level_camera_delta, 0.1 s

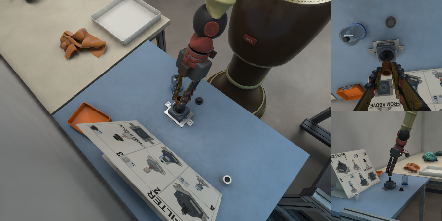R 10 588 321, -27 93 -25, 68 0 -73, 26. Base. Camera 717, -6 90 42, 100 6 0

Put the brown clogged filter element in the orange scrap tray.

R484475499500501499475 B500500500
